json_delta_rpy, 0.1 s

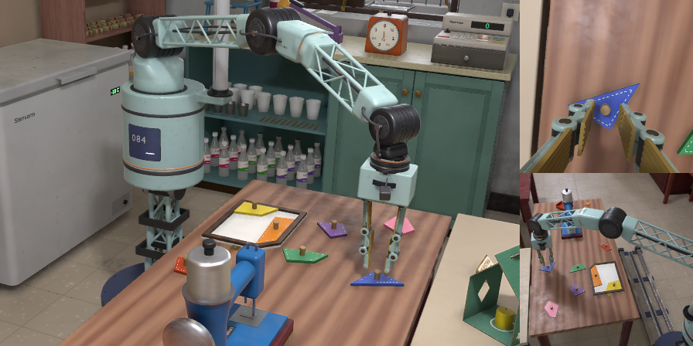R 607 927 62, 0 0 -100, 0 -100 0, 36. Camera 2113 1201 851, -87 -34 -36, -38 93 4

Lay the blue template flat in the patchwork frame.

{"arm": {"position": {"x": 0.2, "y": 0.5, "z": -6.3}}}
